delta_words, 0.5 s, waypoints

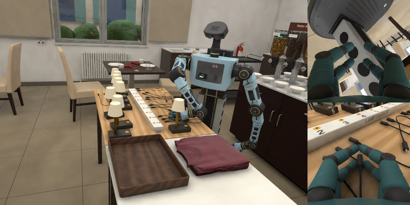R 171 637 1432, -85 34 41, 43 -1 90, 0, tips 19 -6 132, 19 8 132, -19 16 132, -19 -10 131. L 690 989 1579, -61 63 48, -79 -53 -30, 17, tips 19 17 131, 19 -17 131, -19 -16 131, -19 17 131. Base. Camera 1465, 2 36 93, 100 -7 0

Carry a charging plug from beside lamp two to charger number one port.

R left 2 up 17 near 1 tipaway 0 open 4t500496499i500503499m500490498r500500500 L right 0 tipaway 0 open 1t500500499i500499499m500500500r500500500 B500500500
